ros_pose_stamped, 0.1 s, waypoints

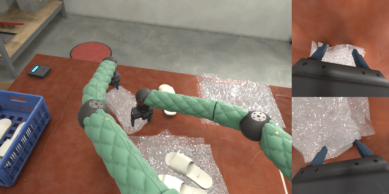R 748 459 13, 3 3 -100, 53 -85 -1, 88. L 956 679 13, 1 0 -100, 72 -69 0, 79. Camera -11 397 1004, 69 4 -72, 13 -99 7
right_pose: {position: {x: 0.7477, y: 0.4591, z: 0.0134}, orientation: {x: -0.962, y: -0.274, z: -0.019, w: 0.013}}
right_gripper: {position: 0.0884}
left_pose: {position: {x: 0.9558, y: 0.6786, z: 0.0133}, orientation: {x: -0.920, y: -0.391, z: -0.004, w: 0.000}}
left_gripper: {position: 0.0794}

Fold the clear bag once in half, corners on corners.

right_pose: {position: {x: 0.7438, y: 0.4612, z: 0.0094}, orientation: {x: -0.957, y: -0.288, z: -0.020, w: 0.011}}
right_gripper: {position: 0.0936}
left_pose: {position: {x: 0.9548, y: 0.6792, z: 0.0055}, orientation: {x: -0.921, y: -0.389, z: -0.002, w: 0.007}}
left_gripper: {position: 0.0796}
